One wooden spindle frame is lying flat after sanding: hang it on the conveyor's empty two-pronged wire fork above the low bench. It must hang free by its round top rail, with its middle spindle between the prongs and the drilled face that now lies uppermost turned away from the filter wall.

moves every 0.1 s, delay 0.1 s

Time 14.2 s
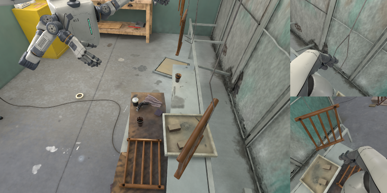C545 R432613444567560544533529410096t515488623i521606624m504606625r487607622l472604602e340622439 L524575532553560441430492429096t515512623i521394624m504394625r487393622l472396602e472579601

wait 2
L503503499499500501500
L507507497498500502500
L511511495498500503500
L515516493497500504500
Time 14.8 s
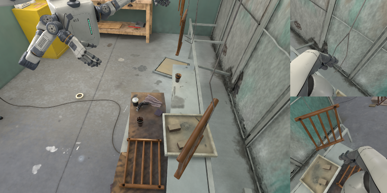C545 R432613444567560544533529410096t515488623i521606624m504606625r487607622l472604602e340622439 L526578531552560439430489429096t515512623i521394624m504394625r487393622l472396602e474581600

L518522490496500504500e512519491
L521527485495501505500e515524487
L522532481496501506500e516526484
L521538475497502507500e516528480
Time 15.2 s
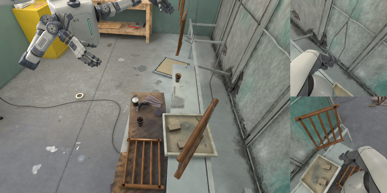C545 R432613444567560544533529410096t515488623i521606624m504606625r487607622l472604602e340622439 L535589525547560435431479431096t515512623i521394624m504394625r487393622l472396602e480590595

L519544468498503507500e517530476
L516546462498503506500e515529473
L511549455499505505500e513528469
L505549448501506503500e512528463
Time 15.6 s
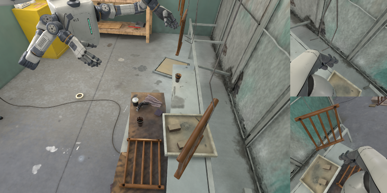C545 R432613444567560544533529410096t515488623i521606624m504606625r487607622l472604602e340622439 L542610509537562431429471436096t515512623i521394624m504394625r487393622l472396602e487603583

L498550441502508502500e510525458
L490547437503510500500e506525456
L481545433504511499500e503522453
L474540431505513496500e500517452
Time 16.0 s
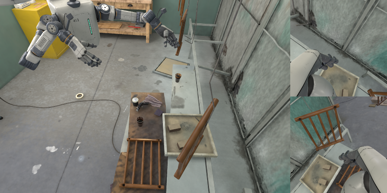C545 R432613444567560544533529410096t515488623i521606624m504606625r487607622l472604602e340622439 L538631482526566430421472445096t515512623i521394624m504394625r487393622l472396602e490614564

L468534431505514494500e497514452
L462529432505515492500e494511452
L458523436505516490500e491508454
L457517441504516489500e488505457
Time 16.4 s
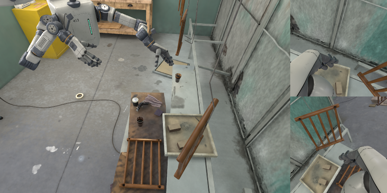C545 R432613444567560544533529410096t515488623i521606624m504606625r487607622l472604602e340622439 L523644453518570430408486463096t515512623i521394624m504394625r487393622l472396602e488618544

L454513445504516488500e486503459
L455508451503515487500e486500463
L458505458502514488500e486499468
L461503464501513489500e487497473
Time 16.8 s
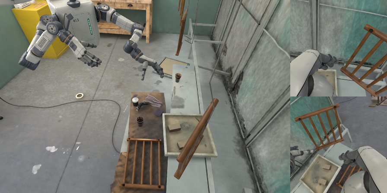C545 R432613444567560544533529410096t515488623i521606624m504606625r487607622l472604602e340622439 L504648431514571431401505484096t515512623i521394624m504394625r487393622l472396602e482619527

L465501470501512490500e488496477
L471499477501509491500e489498482
L477499482500507493500e491499487
L484499488500505495500e494499492
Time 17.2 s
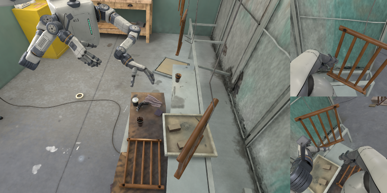C545 R432613444567560544533529410096t515488623i521606624m504606625r487607622l472604602e340622439 L491648420514570430402518499096t515512623i521394624m504394625r487393622l472396602e478618519

L491499494500503497500e497499496
L497500498
hold
hold
hold
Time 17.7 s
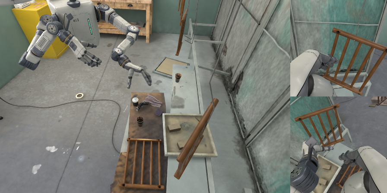C545 R432613444567560544533529410096t515488623i521606624m504606625r487607622l472604602e340622439 L489648418514569429402521502096t515512623i521394624m504394625r487393622l472396602e477618517

R500502500 L500502500
R500505500e500505500 L500505500e501505501
R500508500e500509500 L500509500e501509501
R500511500e501512500 L501512500e501512501
R500514500e500515500 L500514500e501514501
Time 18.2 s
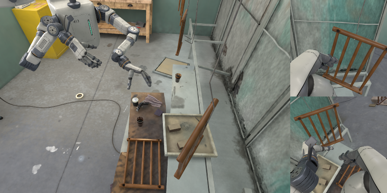C545 R432615444567560544533529410096t515488623i521606624m504606625r487607622l472604602e340625439 L489651418514569429402521502096t515512623i521394624m504394625r487393622l472396602e477621518

R500518500e500518500 L500518500e501518501
R500521500e500520500 L500520500e500520501
R500523500e499522501 L500523500e500522501
R500526500e497524502 L500526500e499524501
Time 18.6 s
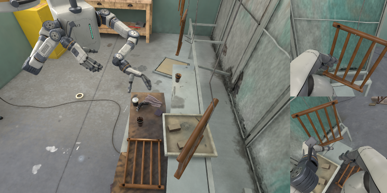C545 R432624444567560544533529410096t515488623i521606624m504606625r487607622l472604602e339634439 L489659418514569429402521502096t515512623i521394624m504394625r487393622l472396602e477629518

R500523500e498521501 L500523500e500522500
R500522500e500521500 L500521500e500521500
R500521500e500521500 L500521500e500521500
R500521500e500521500 L500521500e500521500
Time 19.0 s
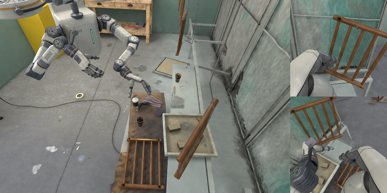C545 R432634444567559544533529410096t515488623i521606624m504606625r487607622l472604602e339644439 L489669418514569429402521502096t515512623i521394624m504394625r487393622l472396602e477639518

R500521500e500521500 L500520499e500520500
R500521500e500521500 L500521500e500521500
R500520500e501521500 L500520500e501521501
R500520500e500521500 L500520500e501521501
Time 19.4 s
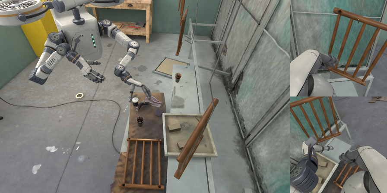C545 R432643444567559544533529410096t515488623i521606624m504606625r487607622l472604602e339653439 L489679418514569429402521502096t515512623i521394624m504394625r487393622l472396602e477648518

R500521500e500521500 L500521500e500521500
R500522500e500521500 L500522500e500521500
R500522500e500521500 L500521500e500521500
R500520500e500521500 L500520500e500521501
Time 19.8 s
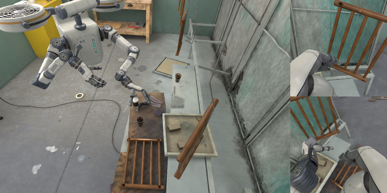C545 R432652444567559544533529410096t515488623i521606624m504606625r487607622l472604602e339662439 L489688418514569429402521502096t515512623i521394624m504394625r487393622l472396602e477657518

R500520500e500520500 L500521500e500521501
R500519500e500519500 L500520500e500519500
R500520500e500519500 L500520500e500519500
R500520500e500520500 L500519500e500520500
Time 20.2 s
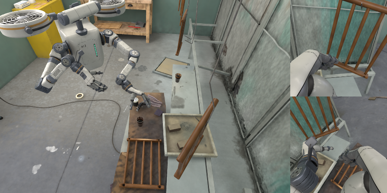C545 R432661444567559544533529410096t515488623i521606624m504606625r487607622l472604602e339671440 L489697418514569429402521502096t515512623i521394624m504394625r487393622l472396602e476666518

R500520500e500520500 L500520500e500520500
R500519500e500519500 L500519500e500519500
R500520500e500520500 L500519500e500519500
R500520500e500520500 L500520500e500520500
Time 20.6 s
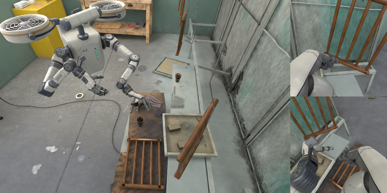C545 R432670444567559544533529410096t515488623i521606624m504606625r487607622l472604602e339679440 L489705418514569429402521502096t515512623i521394624m504394625r487393622l472396602e476675518

R500519500e500520500 L500520500e500520500
R500519500e500519500 L500519500e500520500
R500519500e500519500 L500518500e501519500
R500520500e500520500 L499520500e500520500
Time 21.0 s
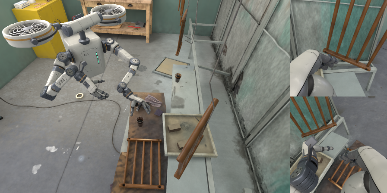C545 R432678444567559544533529410096t515488623i521606624m504606625r487607622l472604602e339688440 L489713418514569429402521502096t515512623i521394624m504394625r487393622l472396602e476683518

R500520500e500520500 L500520500e500520500
R500518500e501519500 L500519500e501519500
R500519500e501520500 L500519500e501520500
R500522500e500521500 L500521500e500521501
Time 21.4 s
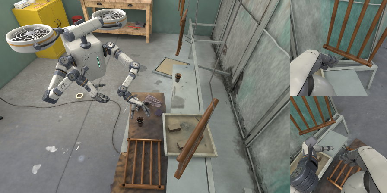C545 R432687444567560544533529410096t515488623i521606624m504606625r487607622l472604602e339697439 L489722418514569429402521502096t515512623i521394624m504394625r487393622l472396602e477692518

R500521500e499520500 L500521500e500521500
R500521500e500521500 L500522500e500521500
R500521500e500521500 L500521500e500521500
R500521500e500521500 L500521500e500521500
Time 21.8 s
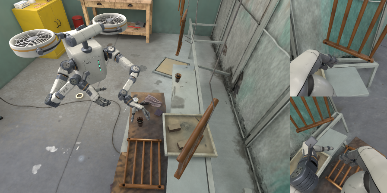C545 R432696444567559544533529410096t515488623i521606624m504606625r487607622l472604602e339706439 L489731418514569429402521502096t515512623i521394624m504394625r487393622l472396602e477701518

R500521500e500521500 L500520500e500521500
R500521500e500521500 L500521500e500521500
R500520500e500521500 L500520500e500520500
R500519500e501519500 L500519500e501519500
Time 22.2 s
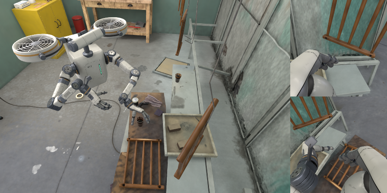C545 R432705444567559544533529410096t515488623i521606624m504606625r487607622l472604602e339715439 L489740418514569429402521502096t515512623i521394624m504394625r487393622l472396602e477710518

R500517500e502518499 L500516500e501518500
R500513500e503516498 L500513500e501516500
R500509500e502512499 L500510500e501512500
R500506500e501506500 L500506500e501507501
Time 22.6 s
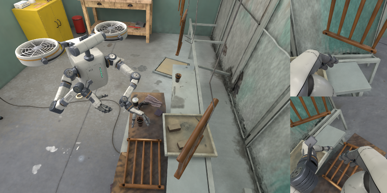C545 R432712444567560544533529410096t515488623i521606624m504606625r487607622l472604602e340721439 L489747418514569429402521502096t515512623i521394624m504394625r487393622l472396602e477717517

L500503500
hold
hold
hold
R500501500 L500502500
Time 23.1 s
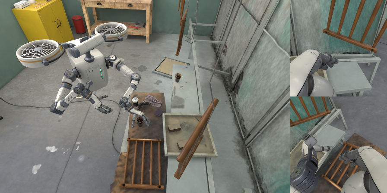C545 R432713444567560544533529410096t515488623i521606624m504606625r487607622l472604602e340722439 L489748418514569429402521502096t515512623i521394624m504394625r487393622l472396602e477717518

R500503500e500503500 L500504500e500503501
R500506500e500507500 L500506500e501506501
R500510500e500510500 L500510500e501510500
R500513500e500513500 L500513500e501513500
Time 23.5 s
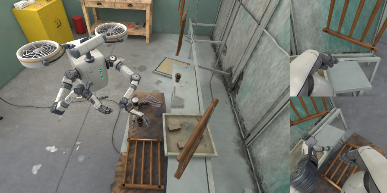C545 R432715444567560544533529410096t515488623i521606624m504606625r487607622l472604602e340725439 L489750418514569429402521502096t515512623i521394624m504394625r487393622l472396602e477720518

R500517500e500517500 L500516500e500517501
R500520500e500520500 L500519500e500520501
R500522500e500522500 L500523500e500522501
R500526500e499524501 L500526500e500524501
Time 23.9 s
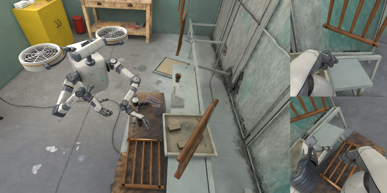C545 R432724444567560544533529410096t515488623i521606624m504606625r487607622l472604602e340733439 L489759418514569429402521502096t515512623i521394624m504394625r487393622l472396602e477728518

R500527500e498524502 L500527500e499525501
R500523500e499522501 L500523500e499522500
R500520500e500520500 L500520499e500520500
R500521500e500521500 L500521500e500521500
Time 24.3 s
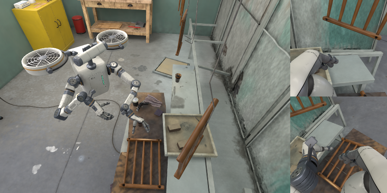C545 R432734444567559544533529410096t515488623i521606624m504606625r487607622l472604602e339743439 L489769418514569429402521502096t515512623i521394624m504394625r487393622l472396602e477738518

R500522500e499521500 L500522500e500521501
R500521500e500520500 L500520500e501520501
R500520500e500520500 L500520500e501520500
R500522500e500522500 L500522500e500522501
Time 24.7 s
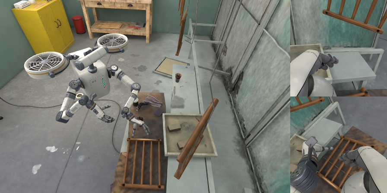C545 R432743444567559544533529410096t515488623i521606624m504606625r487607622l472604602e339752439 L488778418514569429402521502096t515512623i521394624m504394625r487393622l472396602e477747518

R500521500e500522500 L501521500e500522501
R500521500e500521500 L500520500e500521500
R500521500e500521500 L500521500e500521500
R500520500e500520500 L500520500e500520500
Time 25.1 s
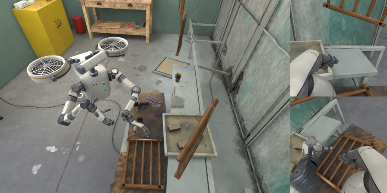C545 R432753444567559544533529410096t515488623i521606624m504606625r487607622l472604602e339761439 L489788418514569429402521502096t515512623i521394624m504394625r487393622l472396602e477756518

R500519500e500519500 L500519500e500519500
R500520500e500520500 L500520500e500519500
R500520500e500520500 L500520500e500520500
R500519500e500519500 L500519500e500520500
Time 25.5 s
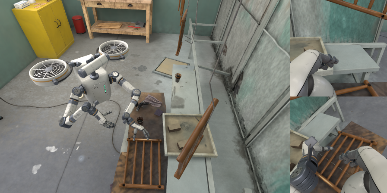C545 R432761444567560544533529410096t515488623i521606624m504606625r487607622l472604602e339770440 L489796418514569429402521502096t515512623i521394624m504394625r487393622l472396602e477765518

R500519500e500519500 L500519500e500520500
R500519500e500520500 L500520500e501519500
R500521500e500521500 L500521500e500520500
R500521500e500521500 L500521500e500521500
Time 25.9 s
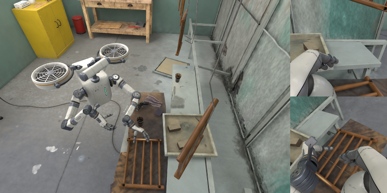C545 R432770444567559544533529410096t515488623i521606624m504606625r487607622l472604602e339778439 L489805418514569429402521502096t515512623i521394624m504394625r487393622l472396602e477774518

R500521500e500521500 L500521500e500521500
R500521500e500521500 L500521500e500521500
R500520500e500520500 L500520500e500521500
R500520500e500520500 L500520500e500520500
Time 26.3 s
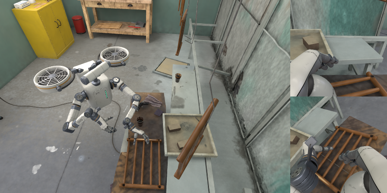C545 R432779444567559544533529410096t515488623i521606624m504606625r487607622l472604602e339787439 L489814418514569429402521502096t515512623i521394624m504394625r487393622l472396602e477783518

R500520500e500520500 L500520500e500520500
R500520500e500520500 L500519500e500520500
R500521500e500520500 L500520500e500520500
R500520500e500520500 L500521500e500520500
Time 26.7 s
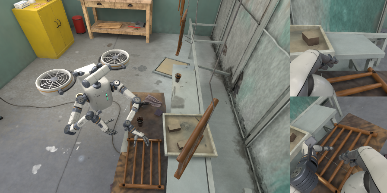C545 R432788444567559544533529410096t515488623i521606624m504606625r487607622l472604602e339796439 L489823418514569429402521502096t515512623i521394624m504394625r487393622l472396602e477791518

R500520500e500520500 L500520500e500520500
R500519500e501520500 L500519500e500520500
R500520500e500520500 L500520500e500520500
R500520500e500520500 L500520500e500520500
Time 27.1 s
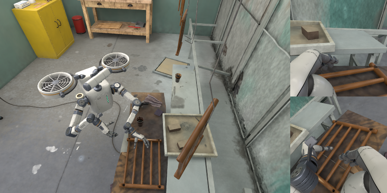C545 R432796444567559544533529410096t515488623i521606624m504606625r487607622l472604602e339805440 L489831418514569429402521502096t515512623i521394624m504394625r487393622l472396602e477800518

R500518500e501519499 L500518500e501519500
R500515500e503518498 L500516500e502518500
R500512500e503515498 L500512500e501515500
R500508500e501509500 L500508500e500509500
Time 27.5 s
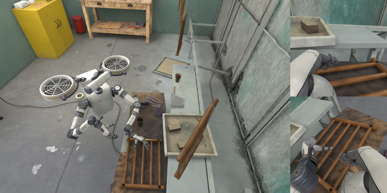C545 R432803444567560544533529410096t515488623i521606624m504606625r487607622l472604602e340813439 L489838418514569429402521502096t515512623i521394624m504394625r487393622l472396602e477808518

R500505500e500504500 L500504500e500504500
hold
R500501500
hold
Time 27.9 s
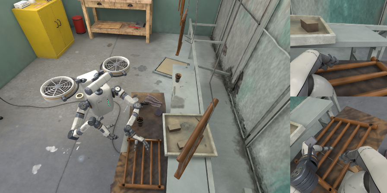C545 R432804444567560544533529410096t515488623i521606624m504606625r487607622l472604602e340814439 L489839418514569429402521502096t515512623i521394624m504394625r487393622l472396602e477809517

hold
R497500496500502500500 L500503500501500500500t500490501i500510501m500511500r500511500l500508504
R492500490500504500500 L501504500504500501500t500489501i500512501m500512500r500512500l500509505
R484499482500507500500 L502507500507500501500t500487501i500514501m500512500r500512500
R476499474500510500500 L503508500509499501500t500488500i500511500m500512500r500512500l501507503
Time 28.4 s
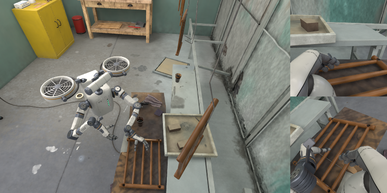C545 R430804441569560541529529409096t515488623i521606624m504606625r487607622l472604602e336813439 L489840418513572432402520502083t515502624i521405625m504404625r488404622l472403606e476808517

R468499469500513500500 L504511500512498502500t500488500i500512500m500512500r500512500l501509503
R463499466500515500500 L505513500514498502500t500488500i500510500m500512500r500512500l501510502
R459499467500516500500 L505514500515498502500t500494500i500501500m500501500r500505500l500508501
R458499469500515500500e463488518 L505515500515498502500t501481498i500508499m500504499r500504500l500506500
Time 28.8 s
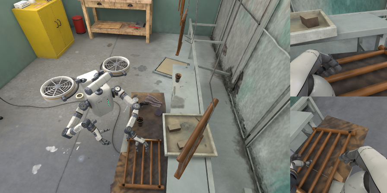C545 R416803427576559526510529405096t515488623i521606624m504606625r487607622l472604602e320809444 L491846419512584447401517503056t515489624i521418626m504418625r488418622l473414609e473807512

R456500472500515500500e462486522 L505515500515498502500t500498500i500503500m500502500
R456501475500515501500e467490522 L504517499515498502500t501484498i500512499m500508499
R454501478499515501500e478504521 L504520499514499502500t499507500i500498500m500502500
R455501480500514501500e487518519 L503522499512499502500i500497500
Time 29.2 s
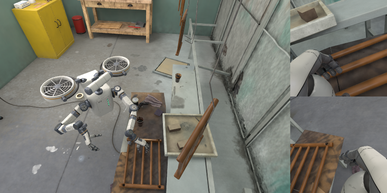C545 R398803414580559509489529405096t515488623i521606624m504606625r487607622l472604602e307806453 L493854419510594467401512504038t516477624i521426625m504422625r488420622l473418609e465805504

R458502484500513500500 L502522498507499501500t499510501
R462503487500513500500 L501521498
R472503491500510501500 L501517499
R482502494500506501500 L500511499
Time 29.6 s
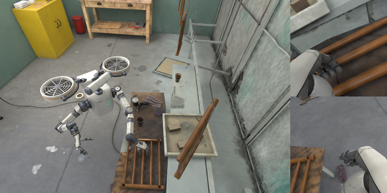C545 R381804406580559493471529409096t515488623i521606624m504606625r487607622l472604602e305814459 L494863419508597476401510504050t515486624i521421625m504421625r488420622l473418609e457807499

R491501498 L500505499
hold
R500501500
hold
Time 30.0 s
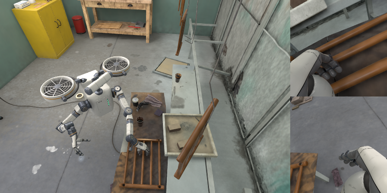C545 R377804405580560490468529410096t515488623i521606624m504606625r487607622l472604602e305816460 L494865419509596475401510504050t515486624i521421625m504421625r488420622l473418609e456807499

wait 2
L500501500
L500503500
L500506500
L500506500
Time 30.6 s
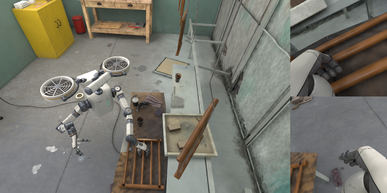C545 R377804405580560490468529410096t515488623i521606624m504606625r487607622l472604602e305816460 L494866419509596475401510504050t515486624i521421625m504421625r488420622l473418609e455808498

L500506500
L500506500
L500500500
Lt501499500
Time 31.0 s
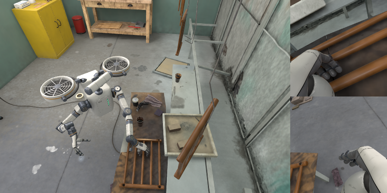C545 R377804405580560490468529410096t515488623i521606624m504606625r487607622l472604602e305816460 L494867419508597475401510504050t514486624i521421625m504421625r488420622l473418609e454808498

hold
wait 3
Lt500495500i500505500m500504500r500505500l500504500
hold
L500501500t500495500i500505500m500504500r500505500l500504500
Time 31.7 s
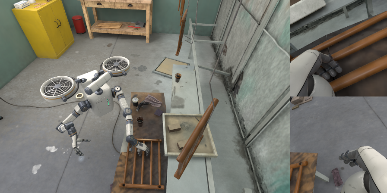C545 R377804405580560490468529410096t515488623i521606624m504606625r487607622l472604602e305816460 L494867419509596475401510504046t515484624i521423625m504423625r488422622l473420609e454808498

Lt500496500i500505500m500504500r500505500l500504500
Lt500496500i500505500m500504500r500505500l500504500
Lt500496500i500505500m500504500r500505500l500504500
Lt500496500i500505500m500504501r500505500l500504500
